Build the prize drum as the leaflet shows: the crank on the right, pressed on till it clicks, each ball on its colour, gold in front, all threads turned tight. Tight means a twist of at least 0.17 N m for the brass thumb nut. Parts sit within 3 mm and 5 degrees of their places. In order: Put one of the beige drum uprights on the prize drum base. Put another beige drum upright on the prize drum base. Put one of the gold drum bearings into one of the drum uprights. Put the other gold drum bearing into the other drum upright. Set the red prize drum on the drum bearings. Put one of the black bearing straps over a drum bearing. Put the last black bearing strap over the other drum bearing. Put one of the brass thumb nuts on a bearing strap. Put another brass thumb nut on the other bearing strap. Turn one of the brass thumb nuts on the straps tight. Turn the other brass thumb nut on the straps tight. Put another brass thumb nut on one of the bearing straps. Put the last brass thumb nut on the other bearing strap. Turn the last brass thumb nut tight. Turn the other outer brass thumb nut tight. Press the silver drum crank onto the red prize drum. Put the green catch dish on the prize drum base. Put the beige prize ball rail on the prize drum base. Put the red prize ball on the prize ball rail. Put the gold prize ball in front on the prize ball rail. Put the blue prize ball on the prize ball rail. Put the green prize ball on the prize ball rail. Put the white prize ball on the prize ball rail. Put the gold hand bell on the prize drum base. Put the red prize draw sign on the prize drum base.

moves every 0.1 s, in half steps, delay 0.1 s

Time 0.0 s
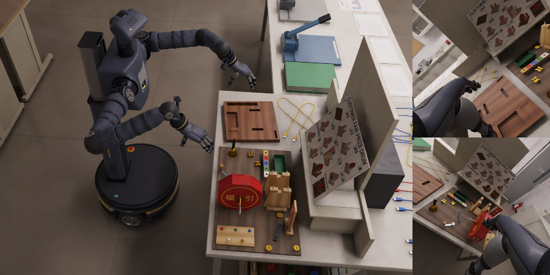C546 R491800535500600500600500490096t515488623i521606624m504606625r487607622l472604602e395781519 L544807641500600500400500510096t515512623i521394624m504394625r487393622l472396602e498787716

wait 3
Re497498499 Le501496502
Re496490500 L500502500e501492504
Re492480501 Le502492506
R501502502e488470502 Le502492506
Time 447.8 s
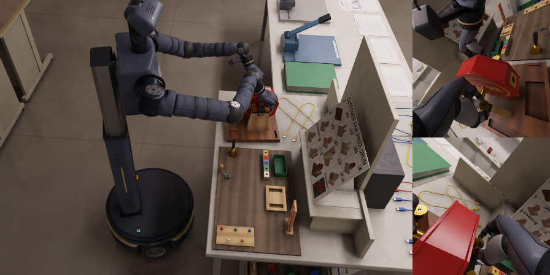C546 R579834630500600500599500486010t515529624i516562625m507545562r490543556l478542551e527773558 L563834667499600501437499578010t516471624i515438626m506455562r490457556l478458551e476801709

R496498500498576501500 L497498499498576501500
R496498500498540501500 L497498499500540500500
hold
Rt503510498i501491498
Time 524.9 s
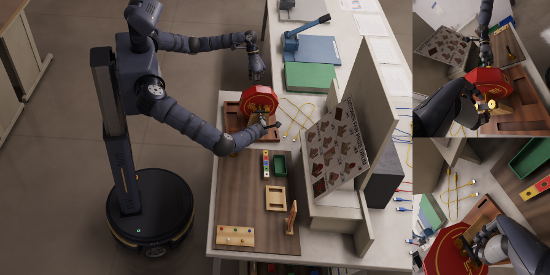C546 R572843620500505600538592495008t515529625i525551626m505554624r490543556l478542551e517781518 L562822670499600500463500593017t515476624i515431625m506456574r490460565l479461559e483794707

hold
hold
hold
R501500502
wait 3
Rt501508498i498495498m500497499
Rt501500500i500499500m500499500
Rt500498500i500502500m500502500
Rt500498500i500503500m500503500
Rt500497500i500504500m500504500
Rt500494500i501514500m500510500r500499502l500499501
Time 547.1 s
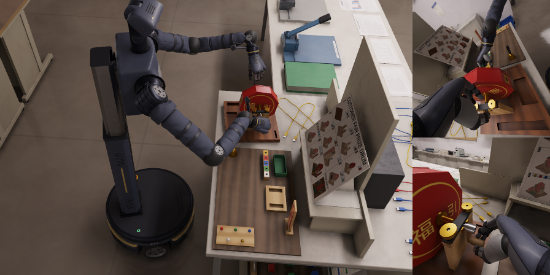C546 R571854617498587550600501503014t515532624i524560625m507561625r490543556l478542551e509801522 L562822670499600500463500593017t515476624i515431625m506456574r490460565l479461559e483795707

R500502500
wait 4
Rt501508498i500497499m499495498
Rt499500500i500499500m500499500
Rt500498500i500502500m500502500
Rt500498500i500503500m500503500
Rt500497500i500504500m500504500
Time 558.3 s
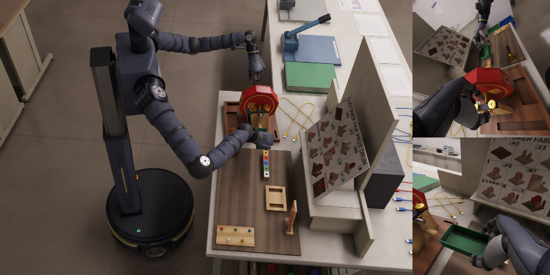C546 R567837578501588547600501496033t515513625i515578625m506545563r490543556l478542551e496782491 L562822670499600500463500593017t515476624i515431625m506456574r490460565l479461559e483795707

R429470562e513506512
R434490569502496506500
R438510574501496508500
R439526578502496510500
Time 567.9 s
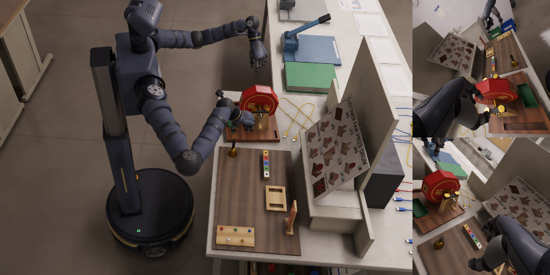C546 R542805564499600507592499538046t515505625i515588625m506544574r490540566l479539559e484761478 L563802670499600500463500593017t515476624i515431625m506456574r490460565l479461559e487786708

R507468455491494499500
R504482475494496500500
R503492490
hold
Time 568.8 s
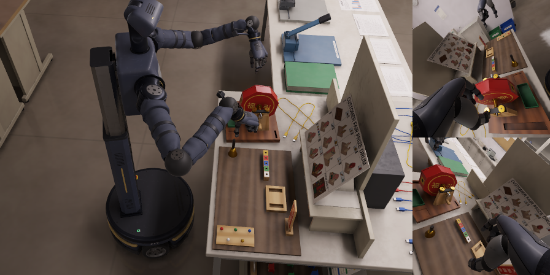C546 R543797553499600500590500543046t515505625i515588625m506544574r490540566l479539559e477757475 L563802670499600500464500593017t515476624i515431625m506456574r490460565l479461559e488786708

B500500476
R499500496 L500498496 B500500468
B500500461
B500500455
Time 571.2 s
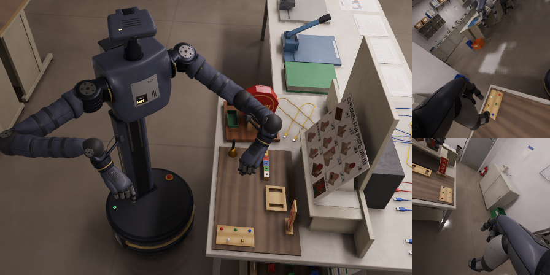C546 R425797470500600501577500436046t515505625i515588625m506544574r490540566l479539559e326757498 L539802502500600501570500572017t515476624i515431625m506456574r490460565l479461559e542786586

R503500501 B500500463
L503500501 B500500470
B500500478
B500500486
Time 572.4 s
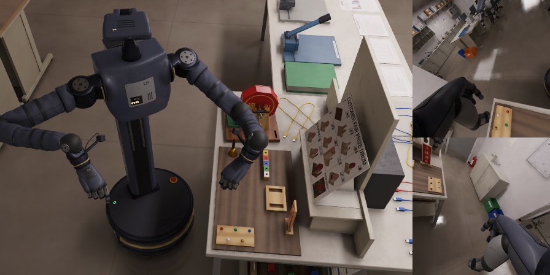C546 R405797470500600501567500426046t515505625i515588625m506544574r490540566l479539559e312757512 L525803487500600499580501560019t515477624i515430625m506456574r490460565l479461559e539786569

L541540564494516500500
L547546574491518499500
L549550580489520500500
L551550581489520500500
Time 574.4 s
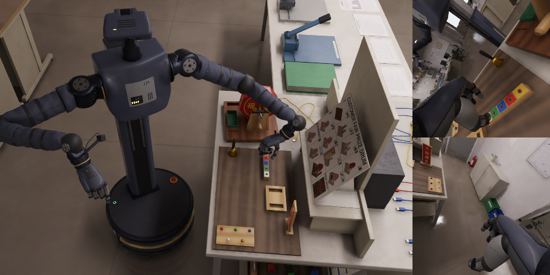C546 R406797471500600500567500426046t515505625i515588625m506544574r490540566l479539559e312757512 L575854568491594467599507493023t515479624i516427625m506456574r490460565l479461559e548795629

L501502504500502500500
hold
hold
L500500500
hold
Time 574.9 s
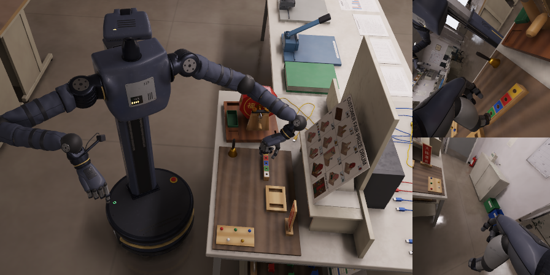C546 R406797471500600500567500426046t515505625i515588625m506544574r490540566l479539559e312757512 L576855569490594467599507491023t515479624i516427625m506456574r490460565l479461559e548795629

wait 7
L499500498
hold
hold
hold
L501508502
L501522502
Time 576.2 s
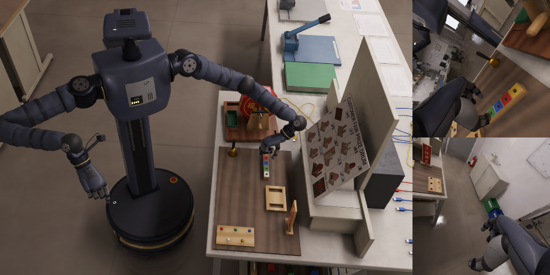C546 R406797471500600500567500426046t515505625i515588625m506544574r490540566l479539559e312757512 L576855569490594467599507491023t515479624i516427625m506456574r490460565l479461559e548795628

L500536500499502498500
L500546500
L501546502
L501540502
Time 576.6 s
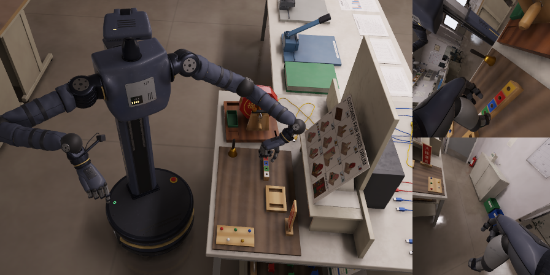C546 R406797471500600500567500426046t515505625i515588625m506544574r490540566l479539559e312757512 L576862569491594466599506490023t515479624i516427625m506456574r490460565l479461559e547798626

L500526500
L500514500
hold
hold
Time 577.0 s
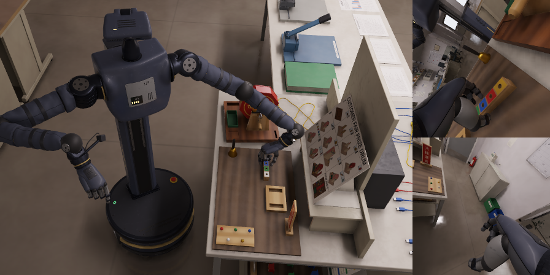C546 R406797471500600500567500426046t515505625i515588625m506544574r490540566l479539559e312757512 L576868569491594466599506490023t515479624i516427625m506456574r490460565l479461559e546800623

hold
L500500500t500495500i500505500
hold
hold
Lt500497500i500505500
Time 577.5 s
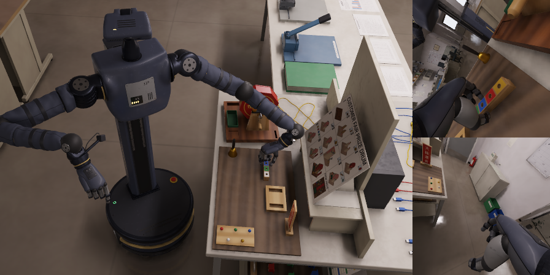C546 R406797471500600500567500426046t515505625i515588625m506544574r490540566l479539559e312757512 L576868569491594466599506490017t515475624i516431625m506456574r490460565l479461559e546800623

Lt500497500
Li500505500
Lt500497500i500505500
Lt500497500i500503500
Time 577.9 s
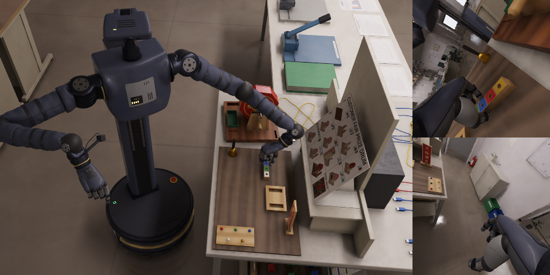C546 R406797471500600500567500426046t515505625i515588625m506544574r490540566l479539559e312757512 L576868569491594466599506490012t515473624i516435626m506456574r490460565l479461559e546800623

Lt500499500i500503499
Lt500492498i501509497m500500498r500500499l500499499
Lt501486496i502516495m500500497r500500497l501500497
Lt501483495i502517494m500500497
Lt501483495m500500497r500500497l501499497
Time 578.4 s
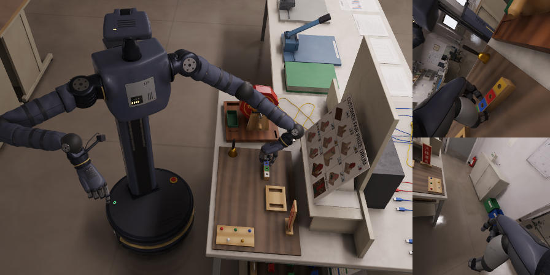C546 R406797471500600500567500426046t515505625i515588625m506544574r490540566l479539559e312757512 L576868569491594466599506490010t515472624i516437625m506456572r490460564l479461558e546800623

Lm500500497r500500497l501500498
Lm500500497l500500498
Lm500500497r499500497l500500498
hold
L500496500m500500497r500499497l500499498
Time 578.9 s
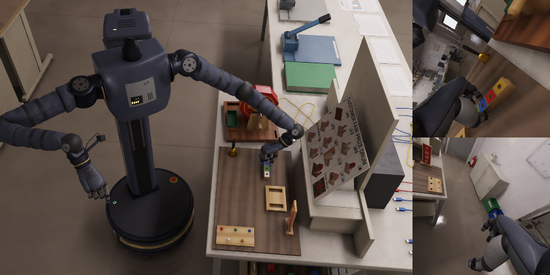C546 R406797471500600500567500426046t515505625i515588625m506544574r490540566l479539559e312757512 L576868569491594466599506490010t515471624i515438625m506456567r490460559l479460554e546800623

L500490500
L500474500m500500497r500499498l500499498
L498450501
L493426498e514468538
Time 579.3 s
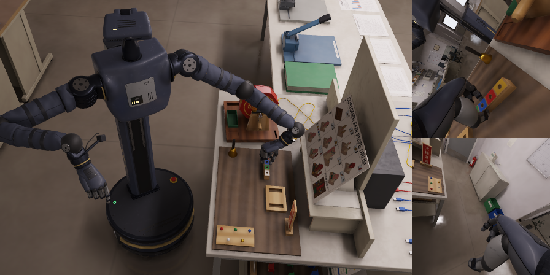C546 R406797471500600501567501426046t515505625i515588625m506544574r490540566l479539559e312757512 L576864569491594467599506490010t515471624i515438625m506456564r490459557l479459552e546799624

L487406494t501483495m500499499r500499499l500499499
L481398488
L475396484
L472396481
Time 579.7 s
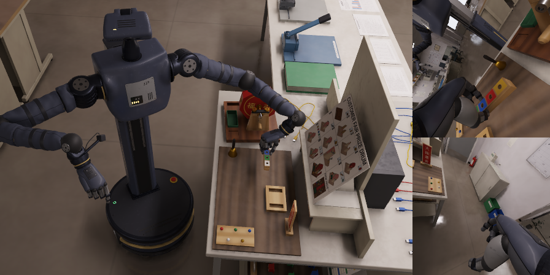C546 R406797471500600500567500426046t515505625i515588625m506544574r490540566l479539559e312757512 L573844567491594467599506490010t515471624i515438625m506455563r490458556l478458551e549792632

L470396481e515454518
L470396481e518446515
L470396481e515454507
L470396481
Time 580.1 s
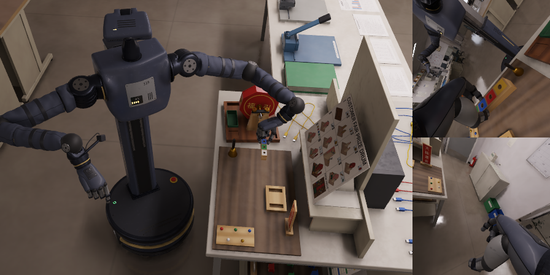C546 R406797471500600501567501426046t515505625i515588625m506544574r490540566l479539559e312757512 L566821563491594467599506490010t515471624i515438625m506455563r490458556l478458551e552782637

L470396481e512464493
L472400481e513464489
L472404483e511474483
L477420485e510478481
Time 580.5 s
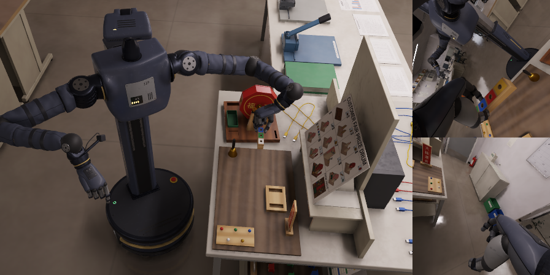C546 R406797471500600500567500426046t515505625i515588625m506544574r490540566l479539559e312757512 L560798559491594467599506490010t515471624i515438625m506455563r490458556l478458551e555774636

L483444489e507484485
L492468495e504490492
L497488497e501496497
Le500500500
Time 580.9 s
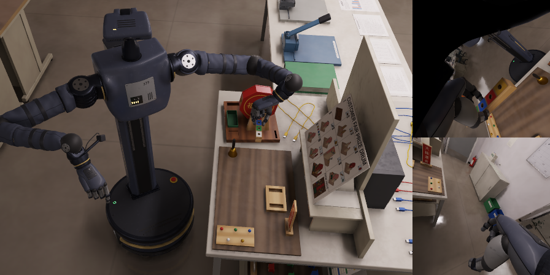C546 R406797471500600500567500426046t515505625i515588625m506544574r490540566l479539559e312757512 L556787557491594467599506490010t515471624i515438625m506455563r490458556l478458551e556770633

L500500500
hold
B497500504
B486500517
L500498504 B473499536
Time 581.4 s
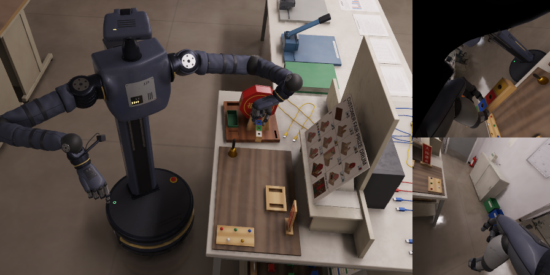C546 R406797471500600501567501426046t515505625i515588625m506544574r490540566l479539559e312757512 L556787557491594467599506491010t515471624i515438625m506455563r490458556l478458551e556770634

R500494511 B462498552
L497494516 B457498558
B457498557
B462498550
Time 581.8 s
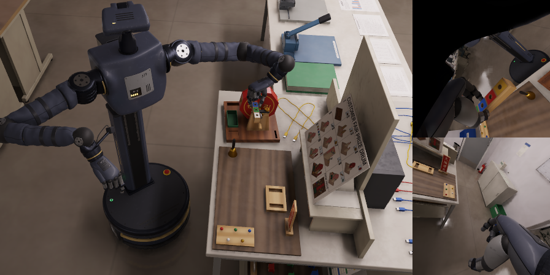C546 R417797484500600500577501436046t515505625i515588625m506544574r490540566l479539559e319757511 L554787591496594465600506505010t515471624i515438625m506455563r490458556l478458551e543770665

B472499537
B486500517
R502504493 L504502492
L505504490
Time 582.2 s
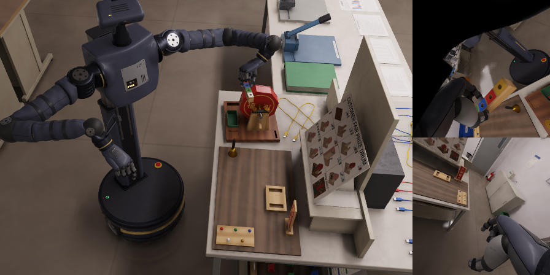C546 R424797496500600500584500445046t515505625i515588625m506544574r490540566l479539559e324757510 L547787617500594465599506516010t515471624i515438625m506455563r490458556l478458551e528770690

hold
hold
hold
hold
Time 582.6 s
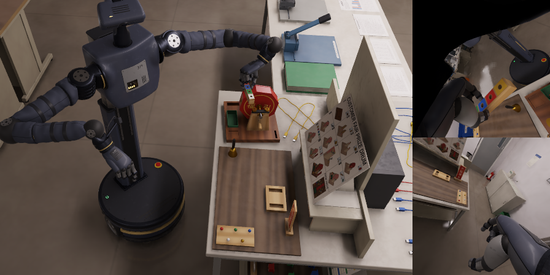C546 R424797494500600501584501445046t515505625i515588625m506544574r490540566l479539559e323757510 L548787615500594465599506516010t515471624i515438625m506455563r490458556l478458551e529770689

hold
hold
hold
hold
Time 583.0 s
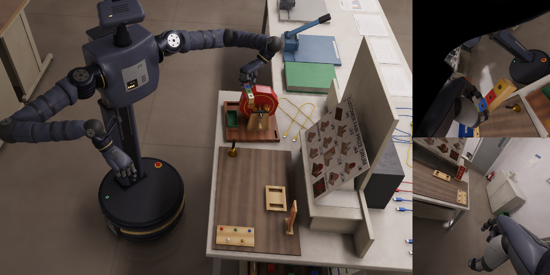C546 R424797494500600500584501445046t515505625i515588625m506544574r490540566l479539559e323757510 L548787616500594465599506516010t515471624i515438625m506455563r490458556l478458551e529770689

hold
L499500498
L498502494501498502500e500508496
L497504492499496503500e500516494
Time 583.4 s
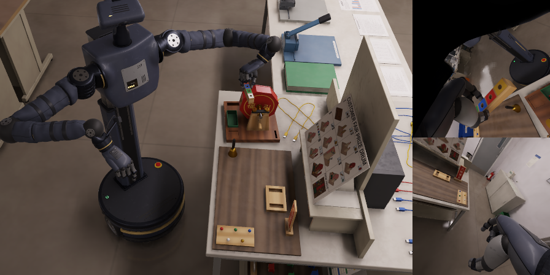C546 R424797495500600500584500445046t515505625i515588625m506544574r490540566l479539559e324757510 L548787616500594465599506516010t515471624i515438625m506455563r490458556l478458551e529770689

L497506492499494503500e498520494
L497508491500490504500e496524495
L497510491498486507500e492532496
L498512494496484508500e490532502
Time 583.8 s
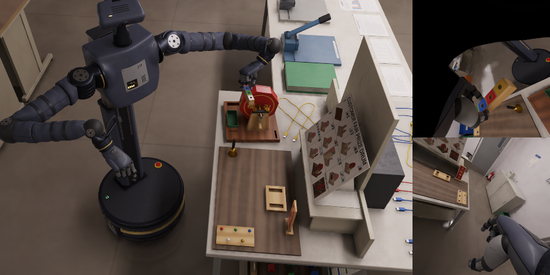C546 R424797494500600500584500445046t515505625i515588625m506544574r490540566l479539559e324757510 L547789614499594465597509521010t515471624i515438625m506455563r490458556l478458551e529774688

L501514502496482506500e486526509
L503514508498480505500e483522517
L503514514498480505500e480518522
L506512517498480505500t502482494i502515495r499499500e479514525
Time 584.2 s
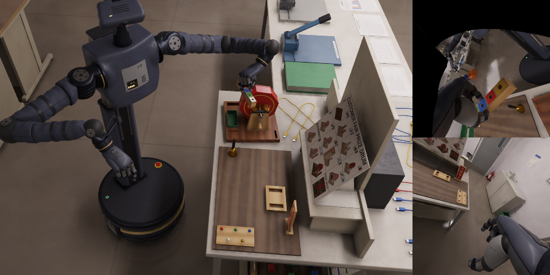C546 R424797494500600500584500445046t515505625i515588625m506544574r490540566l479539559e324757510 L548792614499593462593514534010t515471624i515438625m506455563r490458556l478458551e526780690

L508512521498478505500e476514528
L507512525496478506500e474516529
L509512531496476506500e471518530
L511512536498474505500e467520531
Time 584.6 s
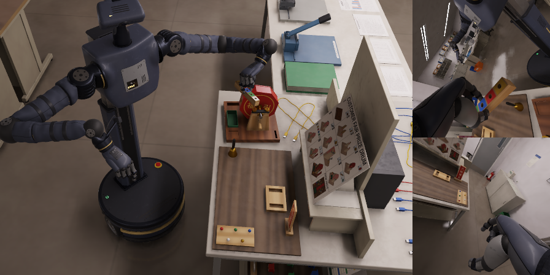C546 R424797494500600501584501445046t515505625i515588625m506544574r490540566l479539559e324757510 L549794618502592460586519548010t515471624i515437625m506455563r490457556l478458551e520784696

L512514543498474505500e462524531
L512514551495472504500e457526533
L513512557495468504500e449526536
L512510566495466504500e446522537
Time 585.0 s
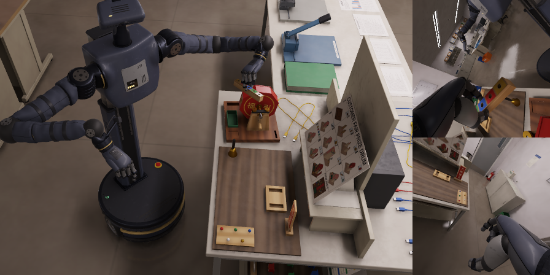C546 R424797494500600501584501445046t515505625i515588625m506544574r490540566l479539559e323757510 L552797627507590458573524564010t515471624i515437625m506455563r490457556l478458551e512789703

L513508574495466504500e442518539
L511508581495466504500e437516538
L509504586495464504500e435510539
L506500592494464502500e433504538
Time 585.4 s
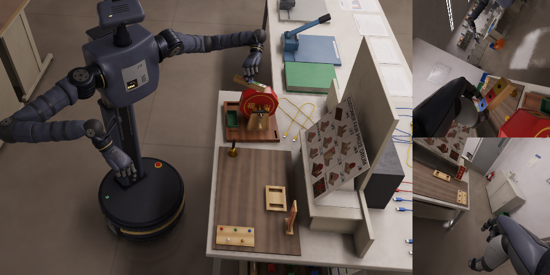C546 R424797494500600501584500445046t515505625i515588625m506544574r490540566l479539559e323757510 L555799644516589457553530580010t515471624i515437625m506455563r490457556l478458551e499794711

L503494595494464502500e432500536
L499488594494466502500e435494533
L495484591494468502500e440492529
L495482585496470500500e446488526
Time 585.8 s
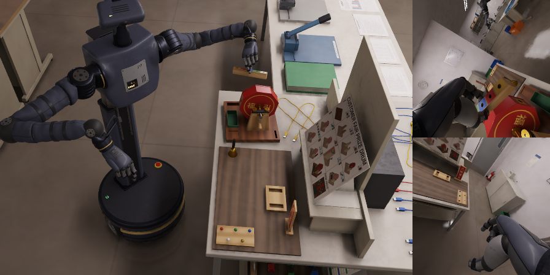C546 R424797494500600501584501445046t515505625i515588625m506544574r490540566l479539559e324757510 L556798665526587458529535589010t515471624i515437625m506455563r490457556l478458551e484794719

L494480575496474500500e453486522
L492478565496478501500e461486516
L493478556498482501500e469486514
L494482543498486501500e476490511
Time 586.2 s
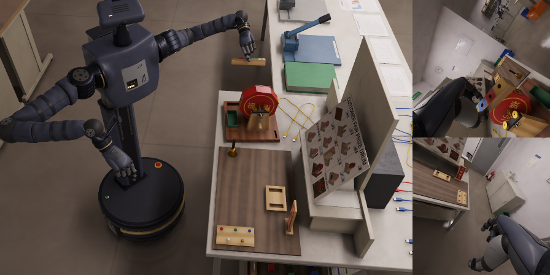C546 R424797494500600500584500445046t515505625i515588625m506544574r490540566l479539559e324757510 L555794682534586461510538592010t515471624i515437625m506455563r490457556l478458551e473791723

L495486527498490501500e484492508
L497492516e489496504
L500496506500498500500e496498501
L500500500e498500501
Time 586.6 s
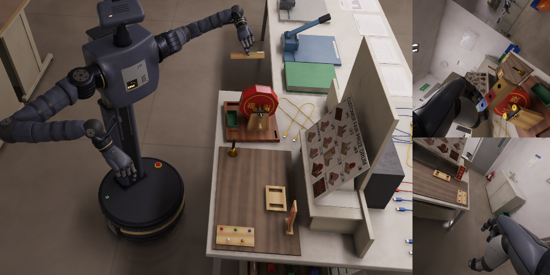C546 R424797494500600500584500445046t515505625i515588625m506544574r490540566l479539559e324757510 L554790689537585463502539592010t515471624i515437625m506455563r490457556l478458551e469790725

hold
hold
L499514498e501518491
L499532496e501536480
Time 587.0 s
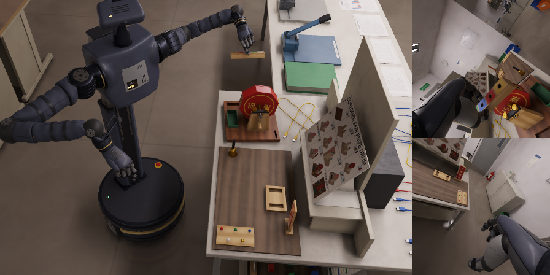C546 R424797494500600500584500445046t515505625i515588625m506544574r490540566l479539559e324757510 L554791689537585463502539592010t515471624i515437625m506455563r490457556l478458551e469789725

L500554496
L500572494
L498588494
L499594492
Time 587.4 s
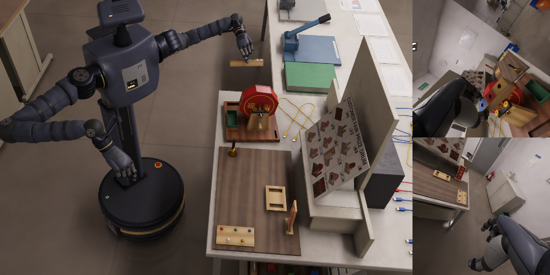C546 R424797494500600500584500445046t515505625i515588625m506544574r490540566l479539559e324757510 L554804688537585463502539592010t515471624i515437625m506455563r490457556l478458551e468797721

L499596492e480532480
L498596490e482530481
L498596490499500498500e487532477
L500596489e493532475
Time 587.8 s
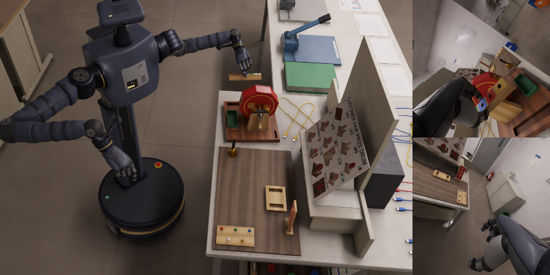C546 R424797494500600500584500445046t515505625i515588625m506544574r490540566l479539559e324757510 L554826686537585463502539592010t515471624i515437625m506455563r490457556l478458551e464805717

L500596487e497530475
L501596487e501528474
L502588489
L500578489
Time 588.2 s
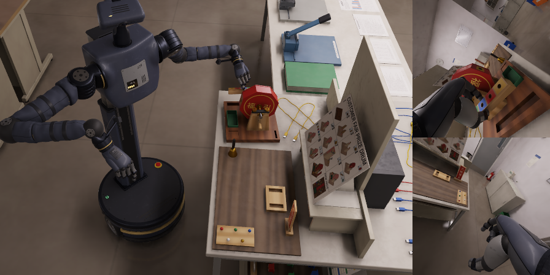C546 R424797494500600500584500445046t515505625i515588625m506544574r490540566l479539559e324757510 L554848683537585462503540592010t515471624i515437625m506455563r490457556l478458551e464812711

L499560492
L500538496
L501516497
L500504500
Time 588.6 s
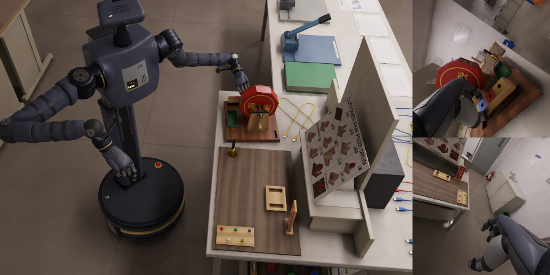C546 R424797494500600500584500445046t515505625i515588625m506544574r490540566l479539559e324757510 L554859681537585462503540592010t515471624i515437625m506455563r490457556l478458551e465816706

hold
hold
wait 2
L500504500
L500510500
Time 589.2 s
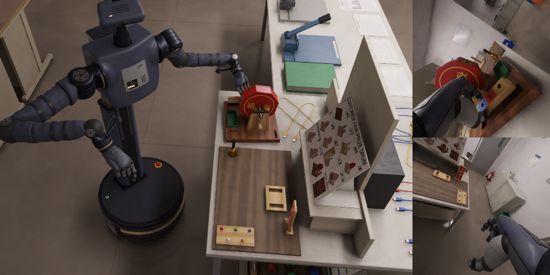C546 R424797494500600500584500445046t515505625i515588625m506544574r490540566l479539559e324757510 L554860681538585462502540592010t515471624i515437625m506455563r490457556l478458551e465816706

L500512500499500503500
L499512503
L501510502
L500508500
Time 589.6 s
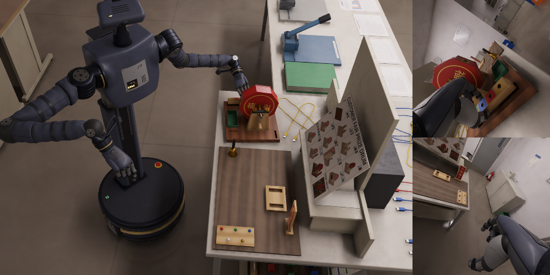C546 R424797494500600500584500445046t515505625i515588625m506544574r490540566l479539559e324757510 L554862682536585462502540592010t515471624i515437625m506455563r490457556l478458551e466816706

L500508500
L500506500
L497502499
L496500500
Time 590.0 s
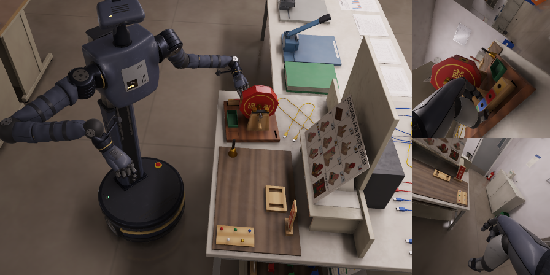C546 R424797494500600500584500445046t515505625i515588625m506544574r490540566l479539559e324757510 L554864682537585462502540592010t515471624i515437625m506455563r490457556l478458551e467817705

L494500500
L494500500
L498502501499500503500
L500502500500500504500
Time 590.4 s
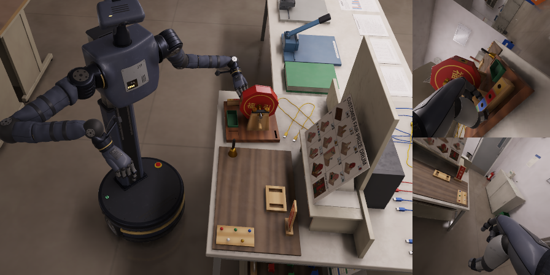C546 R424797494500600500584500445046t515505625i515588625m506544574r490540566l479539559e324757510 L553864682537585462502540592010t515470624i515437625m506455563r490457556l478458551e465817705

L501502502500500504500
L501500504
L500500504
L500498504502500499500
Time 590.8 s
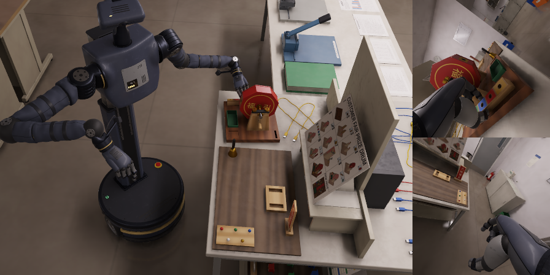C546 R424797494500600500584500445046t515505625i515588625m506544574r490540566l479539559e324757510 L553864682534586462501541591010t515470624i515437625m506455563r490457556l478458551e467816705

L500498500511500500500
L500498496522500501500
L500498494525500499500t501484495i503517494
L500498494525500499500
